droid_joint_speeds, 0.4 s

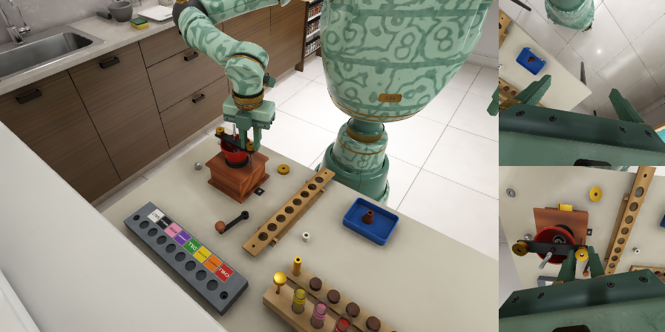R joints 33 75 -42 124 107 -107 91, 340 -362 166, -1 0 -100, 24 97 0, 23. L joints 102 48 -90 126 135 -113 115, 362 181 308, 0 1 -100, 0 100 1, 110. Torso joints 409. Base. Camera 917 -272 654, -71 -12 -70, -13 99 -4

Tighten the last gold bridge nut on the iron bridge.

[0.07, 0.03, -0.07, 0.01, 0.01, 0.04, 2.05, 1.00, 0.01, 0.00, 0.00, 0.00, 0.01, 0.00, 0.00, 0.00, -0.004, 0.000, 0.000, 0.000]
